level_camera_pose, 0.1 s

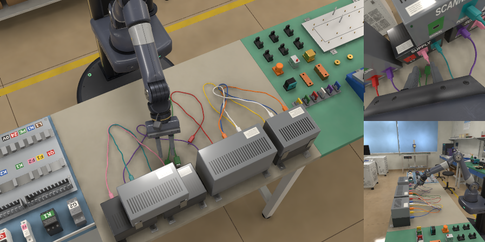R -22 1419 647, 14 76 -63, -97 -1 -23, 31. Base. Camera 1503, 2 88 48, 100 -2 0
R494855412514576437403499477031 B500500500

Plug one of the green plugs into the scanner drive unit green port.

R501860415513576436402500480031
